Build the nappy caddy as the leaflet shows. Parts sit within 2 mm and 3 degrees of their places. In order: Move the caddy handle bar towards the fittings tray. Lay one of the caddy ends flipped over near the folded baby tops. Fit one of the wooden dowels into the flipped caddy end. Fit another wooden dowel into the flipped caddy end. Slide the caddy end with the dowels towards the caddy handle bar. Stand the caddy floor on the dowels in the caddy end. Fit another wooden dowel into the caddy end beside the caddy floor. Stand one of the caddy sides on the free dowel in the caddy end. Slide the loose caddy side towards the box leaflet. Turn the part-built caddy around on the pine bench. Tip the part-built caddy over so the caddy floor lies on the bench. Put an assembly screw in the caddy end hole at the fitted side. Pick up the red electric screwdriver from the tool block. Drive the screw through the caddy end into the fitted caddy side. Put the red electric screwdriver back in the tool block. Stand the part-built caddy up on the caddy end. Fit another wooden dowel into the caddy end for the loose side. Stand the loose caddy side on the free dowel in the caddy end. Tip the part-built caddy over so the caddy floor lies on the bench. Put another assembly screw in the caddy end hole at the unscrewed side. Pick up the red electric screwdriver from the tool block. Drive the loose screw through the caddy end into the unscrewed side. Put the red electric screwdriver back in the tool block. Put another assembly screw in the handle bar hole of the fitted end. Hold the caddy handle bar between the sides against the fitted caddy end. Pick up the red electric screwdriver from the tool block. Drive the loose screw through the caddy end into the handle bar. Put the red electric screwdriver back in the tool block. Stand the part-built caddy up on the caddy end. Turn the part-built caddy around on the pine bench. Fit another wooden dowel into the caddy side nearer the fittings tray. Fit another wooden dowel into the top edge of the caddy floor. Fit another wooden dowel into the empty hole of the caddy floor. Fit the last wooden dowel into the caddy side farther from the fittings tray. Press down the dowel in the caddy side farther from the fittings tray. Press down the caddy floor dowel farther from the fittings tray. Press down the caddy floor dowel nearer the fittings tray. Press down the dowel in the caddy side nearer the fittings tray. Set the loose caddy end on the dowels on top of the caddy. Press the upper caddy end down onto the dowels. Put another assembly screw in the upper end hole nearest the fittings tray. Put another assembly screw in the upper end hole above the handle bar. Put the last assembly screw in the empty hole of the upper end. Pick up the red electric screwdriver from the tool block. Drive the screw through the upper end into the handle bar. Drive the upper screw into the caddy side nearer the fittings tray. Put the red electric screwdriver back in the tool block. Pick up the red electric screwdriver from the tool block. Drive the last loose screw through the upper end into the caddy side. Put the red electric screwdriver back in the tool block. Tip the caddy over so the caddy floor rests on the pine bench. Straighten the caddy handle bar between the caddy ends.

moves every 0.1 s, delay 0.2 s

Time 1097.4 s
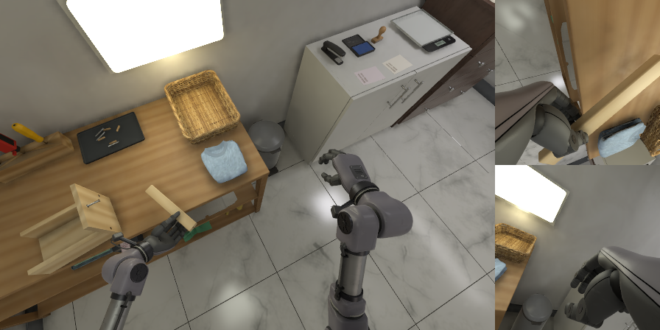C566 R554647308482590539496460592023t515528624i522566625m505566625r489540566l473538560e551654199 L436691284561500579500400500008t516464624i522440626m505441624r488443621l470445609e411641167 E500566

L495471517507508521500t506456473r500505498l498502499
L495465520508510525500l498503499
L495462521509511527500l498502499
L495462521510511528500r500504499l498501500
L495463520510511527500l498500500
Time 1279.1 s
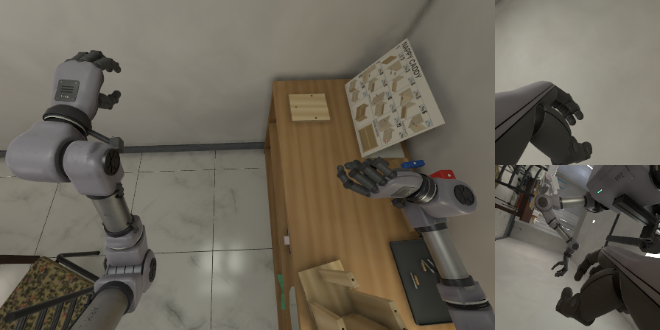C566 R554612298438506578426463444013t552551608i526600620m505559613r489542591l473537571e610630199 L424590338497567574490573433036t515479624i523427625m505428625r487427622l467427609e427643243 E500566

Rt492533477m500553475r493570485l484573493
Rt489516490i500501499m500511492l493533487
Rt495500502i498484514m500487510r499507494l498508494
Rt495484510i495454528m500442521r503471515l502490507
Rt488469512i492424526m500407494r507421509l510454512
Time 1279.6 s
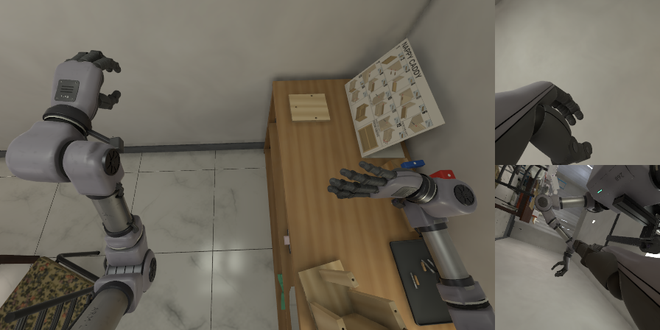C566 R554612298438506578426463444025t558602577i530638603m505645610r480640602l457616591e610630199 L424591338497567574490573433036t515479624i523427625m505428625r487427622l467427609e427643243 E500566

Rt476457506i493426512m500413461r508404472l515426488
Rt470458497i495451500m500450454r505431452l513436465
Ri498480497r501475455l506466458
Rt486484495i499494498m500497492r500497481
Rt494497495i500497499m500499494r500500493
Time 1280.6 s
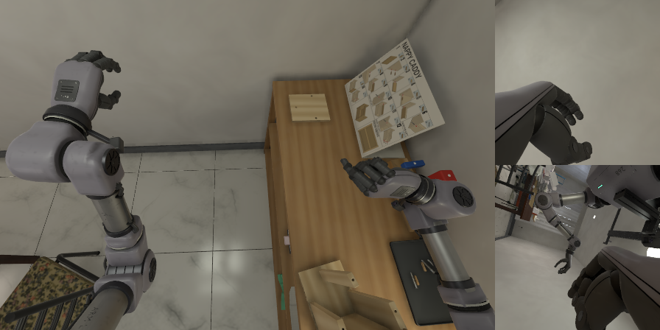C566 R556617300443515581423457453000t521545580i520548625m505544575r489540567l473538560e610630197 L424591338497567574490573433036t515479624i523427625m505428625r487427622l467427609e427643243 E500566

R517540507474518503500
R519542505474519504500
R521542503475520504500
R523541500476520505500
R525541497477520506500
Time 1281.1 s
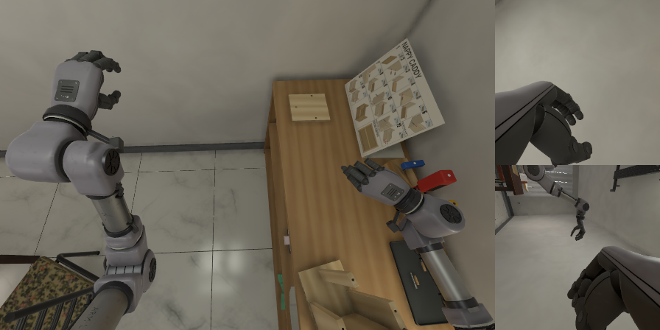C566 R566639303467548581420440503000t521544580i520547624m505544575r489540566l473538559e611628187 L424590338497567574490573433036t515479624i523427625m505428625r487427622l467427609e427643243 E500566

R527541495477522506500
R527540492479523506500
R528538489481523506500
R527534488483521506500
R525529488486519505500
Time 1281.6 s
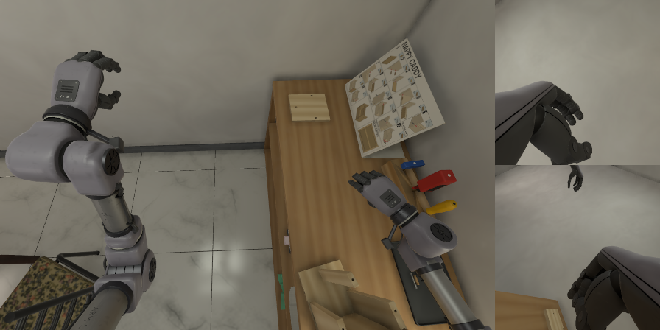C566 R580660299487574566439442554000t521544580i520547624m505544575r489540566l473538559e611625178 L424590338497567574490573433036t515479624i523427625m505428625r487427622l467427609e427643243 E500566

R522524489489517505500
R520522488490516504500
R519520487491515504500
R520519487492515504500
R519519486493515504500
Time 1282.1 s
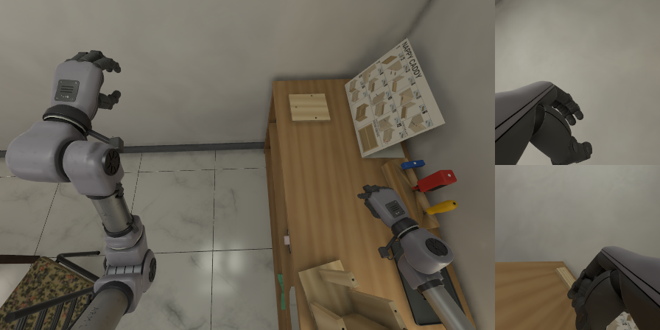C566 R592674292498586551464452580000t521544580i520547624m505544575r489540566l473538559e612622173 L424590338497567574490573433036t515479624i523427625m505428625r487427622l467427609e427643243 E500566

R519518485493516503500
R520518484493516503500
R521517483494516504500
R521516483495516504500
R521515482495517503500
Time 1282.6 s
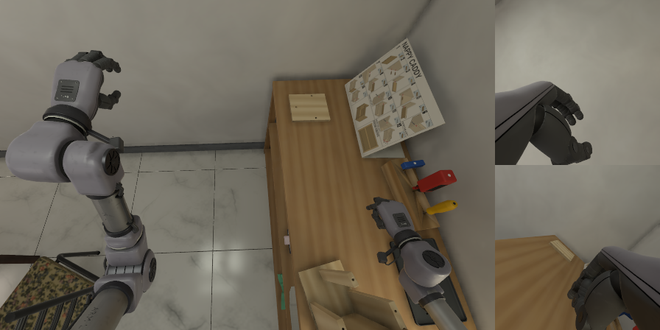C566 R602683284504591540492460591000t521544580i520547624m505544575r489540566l473538559e611620168 L424591338497567574490573433036t515479624i523427625m505428625r487427622l467427609e427643243 E500566

R521514481496516503500
R521514480496516503500
R521513480497516502500
R520512479497517502500
R520511479497517502500
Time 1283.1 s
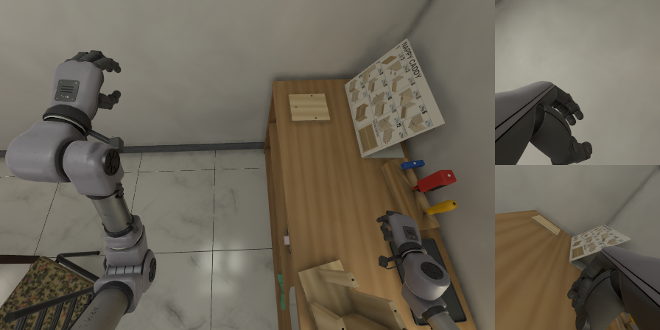C566 R613691274509594532521467592000t521544580i520547624m505544575r489540566l473538559e611618164 L424591338497567574490573433036t515479624i523427625m505428625r487427622l467427609e427643243 E500566

R522512476498518502500
R526512471499521502500
R531513464500525502500
R534512459501529502500
R535511455502530501500
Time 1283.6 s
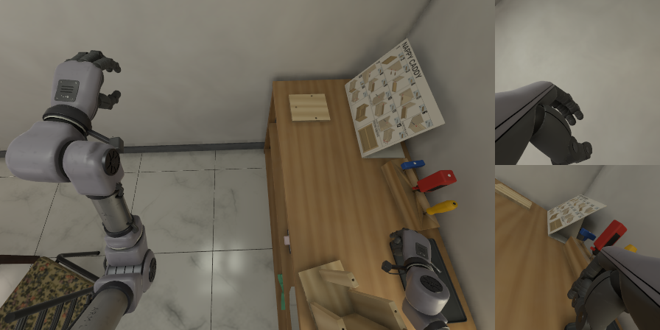C566 R625697260515596525553471580000t521544580i520547624m505544575r489540566l473538559e610615159 L424591338497567574490573433036t515479624i523427625m505428625r487427622l467427609e427643243 E500566

R533509454503529499500
R528506459503525498500
R521503467503520498500
R514502478502514498500
R508501489501507499500
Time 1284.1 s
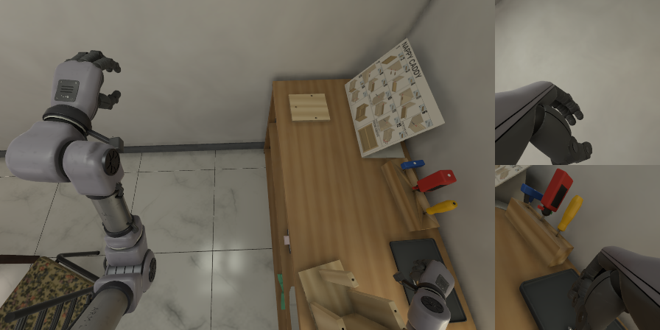C566 R640700238525594521583467546000t521544580i520547624m505544575r489540566l473538559e607612154 L424591338497567574490573433036t515479624i523427625m505428625r487427622l467427609e427643243 E500566

hold
hold
hold
R499507499
R500514498
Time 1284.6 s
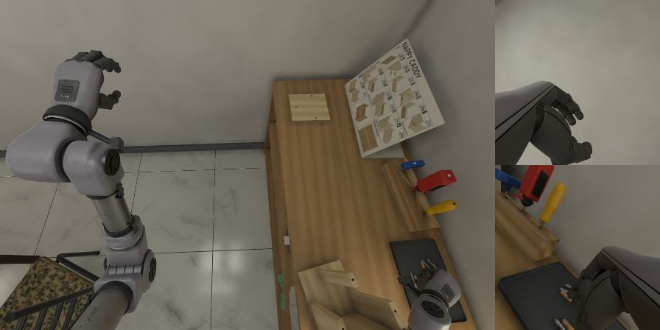C566 R643701236528594520585466541000t521544580i520547624m505544575r489540566l473538559e607613153 L424591338497567574490573433036t515479624i523427625m505428625r487427622l467427609e427643243 E500566

R500519498500501500500
R500519499
R500517499
R500514498
R501508494
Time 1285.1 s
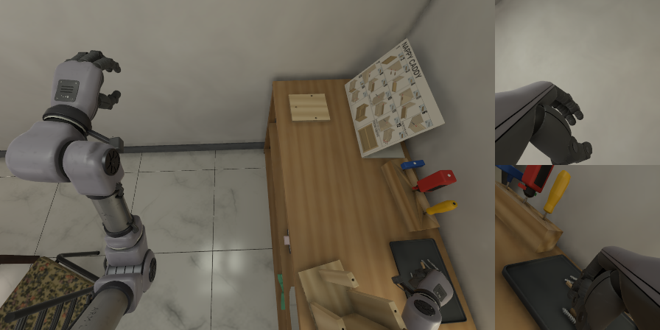C566 R643709235528594520585466540000t521544580i520547624m505544575r489540566l473538559e600620154 L424590338497567574490573433036t515479624i523427625m505428625r487427622l467427609e427643243 E500566

R502502490
R503500487
R502500487
R501500487
R501500487
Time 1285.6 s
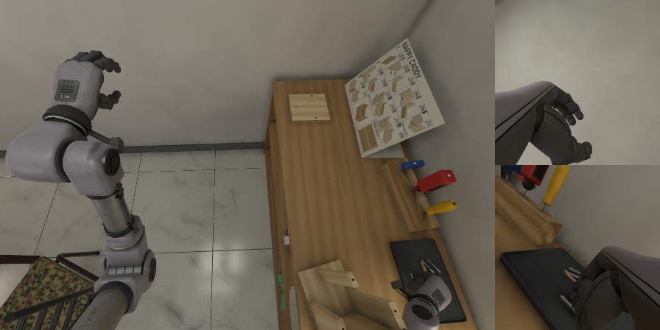C566 R643711230528594520585466540000t521544580i520547624m505544575r489540566l473538559e600619152 L424591338497567574490573433036t515479624i523427625m505428625r487427622l467427609e427643243 E500566

R502500487
R502499489
R504491496
R506484504
R512486512
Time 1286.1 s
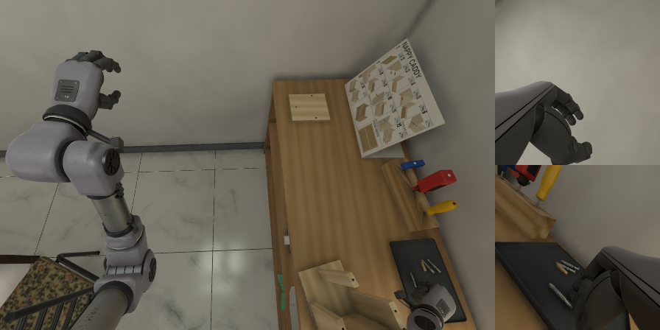C566 R644710225528594520585466540000t521544580i520547624m505544575r489540566l473538559e602615150 L424590338497567574490573433036t515479624i523427625m505428625r487427622l467427609e427643243 E500566

R518491517
R520495519
R521496518
R518497515
R513498512
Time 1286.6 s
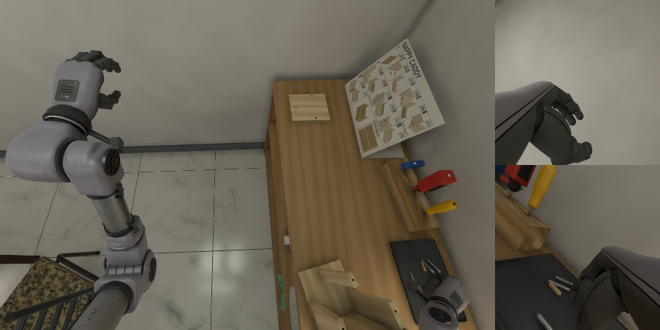C566 R653705232527594520585466540000t521544580i520547624m505544575r489540566l473538559e610612156 L424591338497567574490573433036t515479624i523427625m505428625r487427622l467427609e427643243 E500566

R507499507
hold
hold
hold
hold
hold
